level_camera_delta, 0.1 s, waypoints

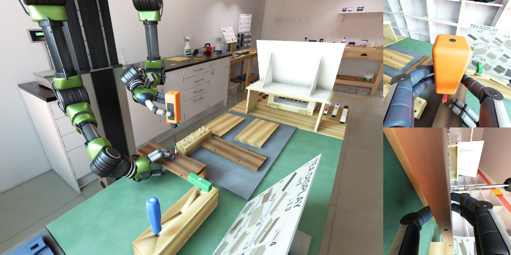R -87 466 631, 85 4 53, 3 -100 3, 8, tips 0 -13 144, 12 12 145, -12 12 145. L -72 276 666, 86 40 -33, -36 0 -93, 35, tips 0 26 144, 12 -26 145, -12 -26 145. Base. Camera 534, -1 46 89, 100 1 0

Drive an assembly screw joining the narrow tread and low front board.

R500500499501500499492t500535477i500467480m500466479 L500508501502500502486t500460480i500536483m500535484 B500500500
